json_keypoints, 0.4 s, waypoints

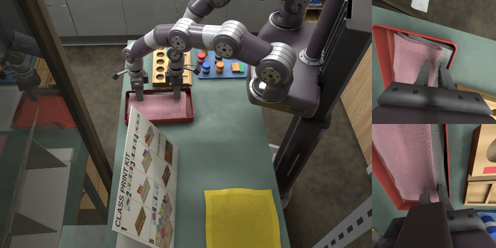R 429 95 39, -5 14 -99, 40 -90 -14, 24. L 579 153 37, -6 13 -99, 40 -90 -14, 24. Base. Camera 92 973 1120, 19 -55 -81, -95 -32 0
{"right": {"points": [434.6, 78.4, 157.9, 419.7, 114.7, 42.3, 437.7, 74.5, 35.9]}, "left": {"points": [586.2, 137.8, 155.4, 587.8, 133.2, 33.4, 570.0, 173.3, 39.7]}, "base": [0.0, 0.0, 0.000]}

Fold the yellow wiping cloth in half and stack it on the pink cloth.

{"right": {"points": [437.6, 68.8, 197.8, 422.0, 107.3, 82.6, 441.7, 63.0, 75.6]}, "left": {"points": [588.0, 128.0, 195.4, 591.9, 121.6, 73.2, 572.2, 165.8, 80.0]}, "base": [-0.2, 0.0, 0.000]}
